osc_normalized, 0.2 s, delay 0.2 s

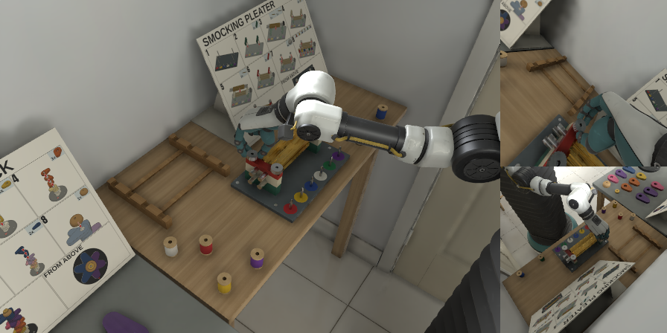R 595 -325 94, 5 -2 -100, 96 -28 5, 16, tips 11 31 123, 24 63 125, 6 60 125, -10 43 56, -22 42 51. Base. Camera 536 402 789, 6 -70 -71, -99 -12 3

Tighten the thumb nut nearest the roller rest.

[-0.004, -0.008, 0.001, 0.000, 0.004, -0.024, 0.99, 0.006, 0.000, 0.003, 0.000, 0.000, 0.000, 0.000, 0.000, 0.000, 0.000, 0.000, 0.000, 0.000, 0.000, 0.000, 0.000, 0.000, 0.000]
